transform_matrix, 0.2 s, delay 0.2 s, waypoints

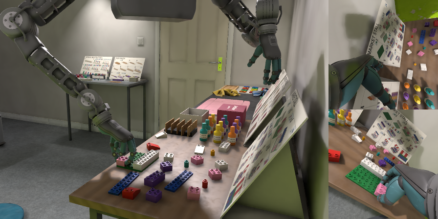R 285 -198 24, 4 4 -100, 69 72 5, 25, tips 15 25 124, 24 66 125, 5 66 124, -10 43 56. L 302 305 307, -46 0 -89, -89 0 46, 96, tips 15 12 123, 21 -106 124, 4 -106 125, -13 -107 122. Base. Camera 1121 -364 390, -91 34 -22, 34 94 2
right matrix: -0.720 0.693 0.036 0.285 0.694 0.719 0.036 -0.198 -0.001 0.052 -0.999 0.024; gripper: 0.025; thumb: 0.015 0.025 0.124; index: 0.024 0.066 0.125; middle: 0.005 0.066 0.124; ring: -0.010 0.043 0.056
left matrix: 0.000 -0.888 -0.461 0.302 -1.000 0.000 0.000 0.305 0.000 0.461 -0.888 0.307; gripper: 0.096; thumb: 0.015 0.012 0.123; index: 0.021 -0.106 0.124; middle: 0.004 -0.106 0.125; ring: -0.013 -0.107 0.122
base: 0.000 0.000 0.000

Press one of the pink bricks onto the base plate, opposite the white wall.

right matrix: -0.720 0.693 0.029 0.284 0.694 0.719 0.030 -0.199 0.000 0.042 -0.999 0.025; gripper: 0.011; thumb: 0.018 0.052 0.115; index: 0.022 0.053 0.121; middle: 0.005 0.054 0.120; ring: -0.010 0.042 0.057
left matrix: 0.000 -0.891 -0.453 0.302 -1.000 0.000 0.001 0.305 -0.001 0.453 -0.891 0.307
base: 0.000 0.000 -0.001
